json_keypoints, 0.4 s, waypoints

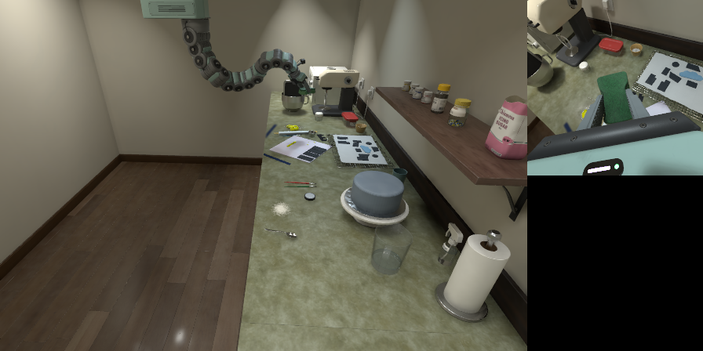R 757 99 1255, 51 45 -73, 67 -75 0, 43. Base. Camera 577 -1833 1727, -4 86 -50, 100 5 0
{"arm": {"points": [696.0, 44.9, 1342.1, 736.3, 122.9, 1254.4, 778.6, 75.5, 1254.7]}, "base": [0.0, 0.0, 0.000]}

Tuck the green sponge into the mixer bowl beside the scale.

{"arm": {"points": [696.0, 45.2, 1342.3, 736.9, 122.6, 1254.5, 778.1, 76.4, 1254.8]}, "base": [-11.0, 116.3, 0.000]}
